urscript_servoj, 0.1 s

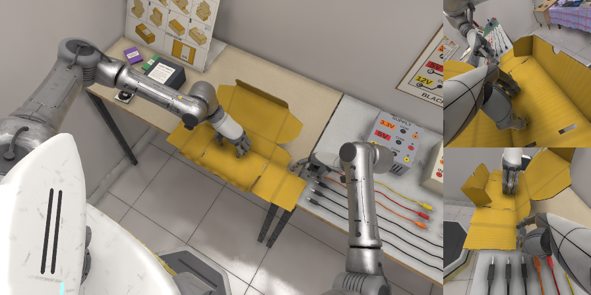R joints 34 37 -26 89 79 -88 -28, 590 -229 826, -35 0 -94, 35 93 -13, 0, tips 27 85 102, 31 119 131, 6 44 71, -11 41 63. L joints 63 48 -87 107 80 -34 -18, 555 58 819, 1 -1 -100, -5 100 -1, 56, tips 13 -15 134, 25 -86 136, 6 -86 135, -11 -88 131. Torso joints 755. Base. Camera 123 -209 1751, 40 28 -88, 55 -84 -2
servoj([0.5847, 0.6468, -0.4494, 1.5549, 1.3801, -1.5388, -0.4893]) # right
rq_move(255) # right
set_thumb([0.027, 0.085, 0.102]) # right
set_index([0.031, 0.119, 0.131]) # right
set_middle([0.006, 0.044, 0.071]) # right
set_ring([-0.011, 0.041, 0.063]) # right
servoj([1.1056, 0.8302, -1.5151, 1.8741, 1.4005, -0.5890, -0.3178]) # left
rq_move(119) # left
set_thumb([0.013, -0.015, 0.134]) # left
set_index([0.025, -0.086, 0.136]) # left
set_middle([0.006, -0.086, 0.135]) # left
set_ring([-0.011, -0.088, 0.131]) # left
set_torso([0.755])
set_base([0.000, 0.000, 0.0000])

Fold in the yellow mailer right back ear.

servoj([0.7163, 0.5781, -0.4898, 1.3149, 1.4075, -1.5695, -0.5762]) # right
set_middle([0.006, 0.043, 0.070]) # right
set_ring([-0.011, 0.041, 0.062]) # right
servoj([1.0875, 0.8273, -1.5187, 1.8624, 1.4041, -0.5724, -0.3340]) # left
set_index([0.025, -0.087, 0.136]) # left
set_ring([-0.011, -0.087, 0.131]) # left
set_base([0.000, 0.000, 0.0002])
